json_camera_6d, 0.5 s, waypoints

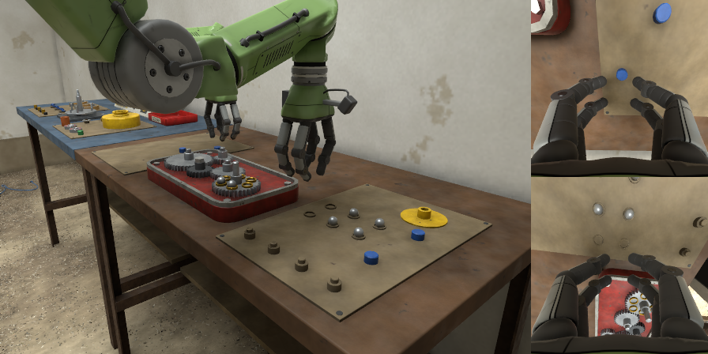R 72 -15 711, 0 95 33, -67 24 -70, 25, tips 18 -20 147, 18 20 147, -18 20 147, -18 -20 146. L -123 -124 1135, 1 95 32, -62 -25 74, 36, tips 19 26 147, 18 -26 146, -18 -26 147, -18 25 147. Base. Camera 1082, -1 -95 -32
{"right": {"position": [0.072, -0.015, 0.711], "rotation": [0.741, 0.221, -0.634, -0.672, 0.239, -0.701], "gripper": 0.025, "thumb": [0.018, -0.020, 0.147], "index": [0.018, 0.020, 0.147], "middle": [-0.018, 0.020, 0.147], "ring": [-0.018, -0.020, 0.146]}, "left": {"position": [-0.123, -0.124, 1.135], "rotation": [-0.783, 0.206, -0.587, -0.622, -0.248, 0.742], "gripper": 0.036, "thumb": [0.019, 0.026, 0.147], "index": [0.018, -0.026, 0.146], "middle": [-0.018, -0.026, 0.147], "ring": [-0.018, 0.025, 0.147]}, "base": [0.000, 0.000, 0.000]}

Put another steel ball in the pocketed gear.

{"right": {"position": [0.146, 0.021, 0.707], "rotation": [0.621, 0.247, -0.744, -0.784, 0.205, -0.586], "gripper": 0.025, "thumb": [0.018, -0.021, 0.147], "index": [0.018, 0.020, 0.147], "middle": [-0.018, 0.020, 0.147], "ring": [-0.018, -0.020, 0.147]}, "left": {"position": [-0.122, -0.124, 1.135], "rotation": [-0.783, 0.206, -0.587, -0.622, -0.248, 0.743], "gripper": 0.036, "thumb": [0.019, 0.026, 0.147], "index": [0.018, -0.026, 0.147], "middle": [-0.018, -0.025, 0.147], "ring": [-0.018, 0.026, 0.147]}, "base": [0.000, 0.000, 0.000]}
